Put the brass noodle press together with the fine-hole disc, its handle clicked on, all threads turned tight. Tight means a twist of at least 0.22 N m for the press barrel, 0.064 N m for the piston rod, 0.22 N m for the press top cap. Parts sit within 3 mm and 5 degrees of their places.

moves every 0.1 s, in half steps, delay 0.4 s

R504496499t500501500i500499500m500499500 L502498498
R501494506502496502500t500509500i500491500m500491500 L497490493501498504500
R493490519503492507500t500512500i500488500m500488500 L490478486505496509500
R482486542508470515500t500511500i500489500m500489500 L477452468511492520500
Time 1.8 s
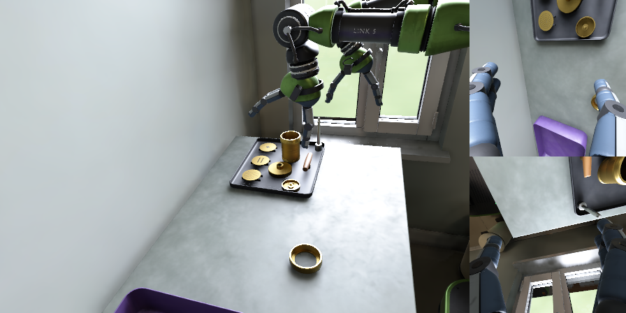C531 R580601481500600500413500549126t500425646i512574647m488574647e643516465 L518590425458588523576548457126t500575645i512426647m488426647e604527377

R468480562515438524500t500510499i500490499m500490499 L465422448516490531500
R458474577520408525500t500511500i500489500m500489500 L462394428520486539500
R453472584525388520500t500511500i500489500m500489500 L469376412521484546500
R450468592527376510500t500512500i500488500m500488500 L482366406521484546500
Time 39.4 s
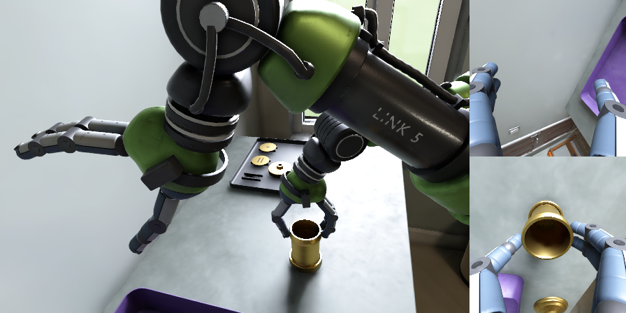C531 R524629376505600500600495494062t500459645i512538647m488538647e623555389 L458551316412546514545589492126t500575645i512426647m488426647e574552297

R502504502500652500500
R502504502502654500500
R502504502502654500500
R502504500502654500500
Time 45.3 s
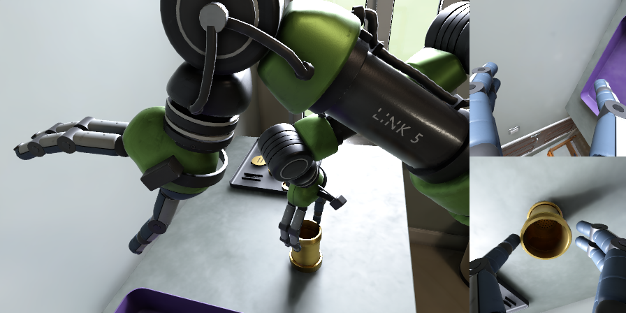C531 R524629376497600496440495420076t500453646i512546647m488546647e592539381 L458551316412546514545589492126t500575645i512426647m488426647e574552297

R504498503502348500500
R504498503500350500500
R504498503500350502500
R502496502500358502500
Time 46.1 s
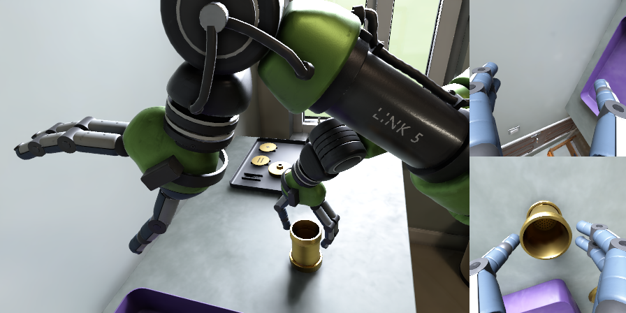C531 R525629375506600498586494449076t500453646i512546647m488546647e618553386 L458551316412546514545589492126t500575645i512426647m488426647e574552297

R502498502500492502500
hold
hold
hold
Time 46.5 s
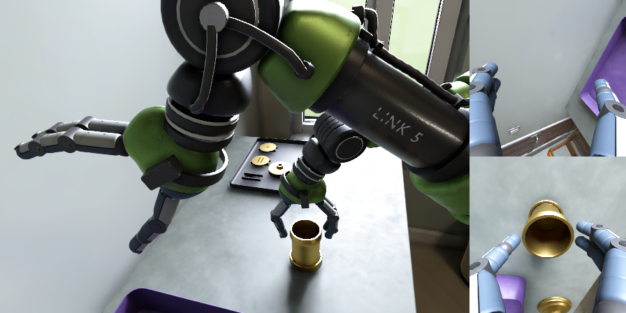C531 R524629376505600500600495495076t500453646i512546647m488546647e623555389 L458551316412546514545589492126t500575645i512426647m488426647e574552297

R504500501t500505500i500495500m500495500
R506502501
Rt500505500i500495500m500495500
Rt500505500i500495500m500495500
Rt500505500i500495500m500495500
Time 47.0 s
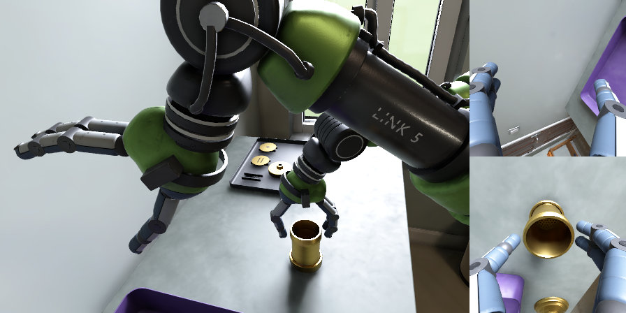C531 R524629376504600500600496497076t500453646i512546647m488546647e623555389 L458550316412546514545589492126t500575645i512426647m488426647e574552297

R502498500500504500500t500499500i500495500m500495500
R502498500500524500500t500499500i500495500m500495500
R502498500500550500500t500507499
R502498500500584500500t500522496i500487498m500486498
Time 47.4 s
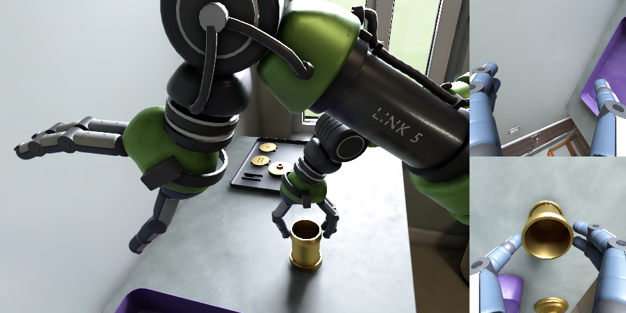C531 R524629376504600500600496497066t500458646i512541647m488541647e624555389 L458551316412546514545589492126t500575645i512426647m488426647e574552297

R502500500498614498500t500535490i500477495m500477495
R502502500498634498500t500537488i500474493m500474493
R500504502500646500500t500536489i500471493m500471493
R502504502502652500500
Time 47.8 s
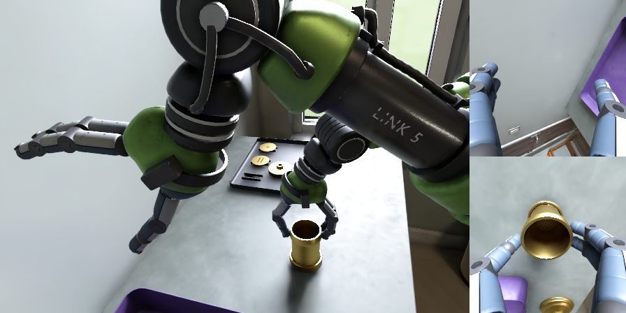C531 R525629376504600500599496487063t500457646i512538647m488537647e623555389 L458550316412546514545589492126t500575645i512426647m488426647e574552297

R502504502502654500500i500470492m500470492
R502504502502654500500
R502504500500652498500
R502504500500652498500
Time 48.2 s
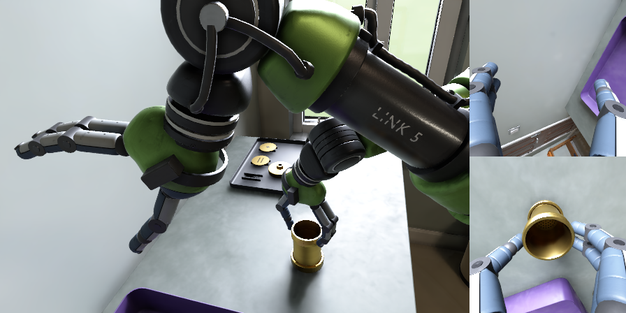C531 R525630376504600495570493429059t500462644i512538647m488538647e617553386 L458550316412546514545589492126t500575645i512426647m488426647e574552297

R502504500500652498500
R504504503500652498500
R504504503500652498500
R504504503498654498500
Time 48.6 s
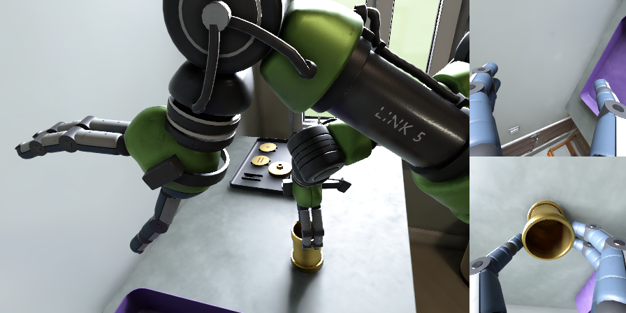C531 R525630376499600494493493400059t500462644i512538646m488537646e604547382 L458550316412546514545589492126t500575645i512426647m488426647e574552297

R504504503498654498500
R504504501498654500500
R504504501498654500500
R504504501498654500500
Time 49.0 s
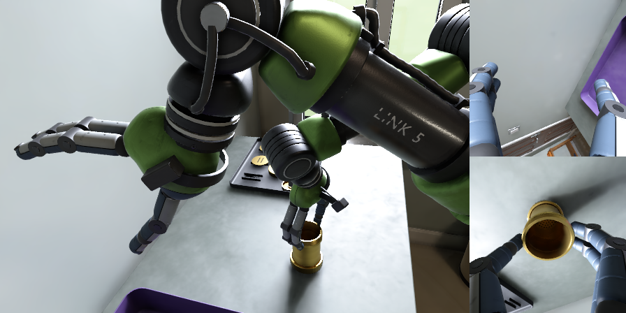C531 R525630375494600497422493438059t500462644i512538646m488537646e592539382 L458550315412546514545589492126t500575645i512426647m488426647e574552297

R504504503496654499500
R504504503496652501500
R504504503498652502500
R504504501498654502500
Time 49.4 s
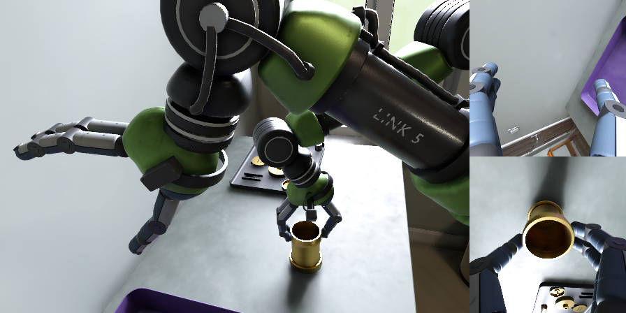C531 R524630375493600503402493517059t500462644i512538646m488537646e589537386 L458551315412546514545589492126t500575645i512426647m488426647e574552297

R504504503498654502500
R504504503498654502500
R504504503500654502500
R504504501500652502500
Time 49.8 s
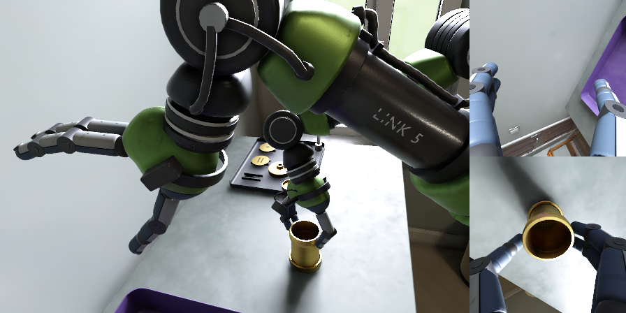C531 R524630375497600506447493585059t500462644i512538646m488537646e598544391 L458551315412546514545589492126t500575645i512426647m488426647e574552297

R504504501499648504500
R504504501499638504500
R504504501499626504500
R502502498500592502500
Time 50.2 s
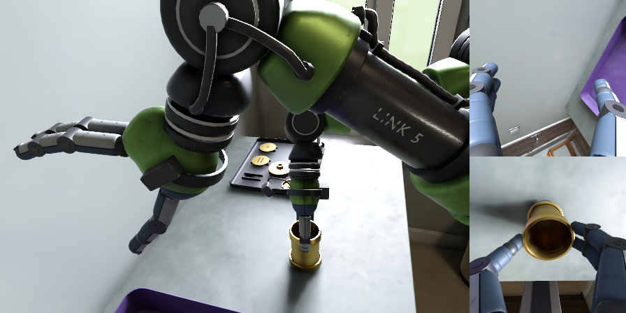C531 R524630376503600507528493596059t500462644i512538646m488537646e611551392 L458551316412546514545589492126t500575645i512426647m488426647e574552297

R502502498500554502500
hold
hold
hold
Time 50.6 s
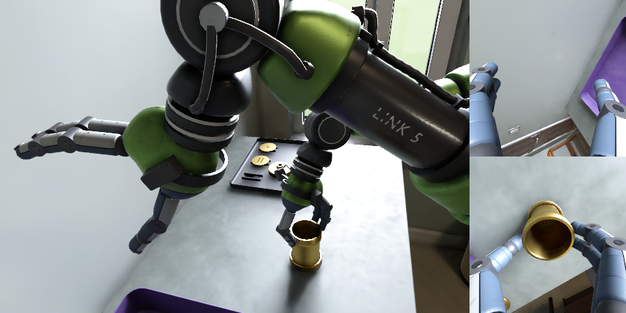C531 R524630376506600503587493548059t500462644i512538646m488537646e620554391 L458550316412546514545589492126t500575645i512426647m488426647e574552297

hold
R504500499t500522496i500482497m500482497
R504498499t500504500i500497500m500497500
Rt500499500i500501500m500501500
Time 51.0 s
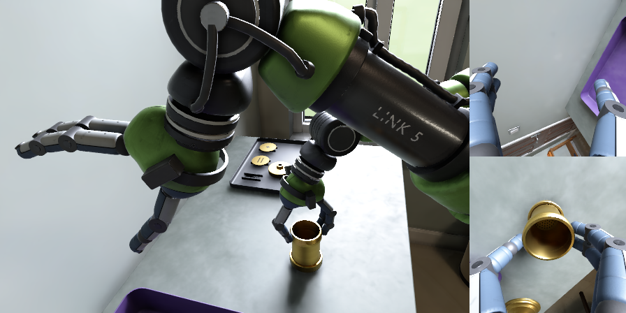C531 R524630376506600501596494527059t500462644i512538646m488537646e622555390 L458550316412546514545589492126t500575645i512426647m488426647e574552297

R502498498500496500500t500498500i500502500m500502500
R502498498500476500500t500497500i500503500m500503500
R504498501500450502500t500494500i500506500m500506500
R504498501500416502500t500493500i500507500m500506500
R504496503497392504500t500495501i500504500
R502496500497370504500t500498501
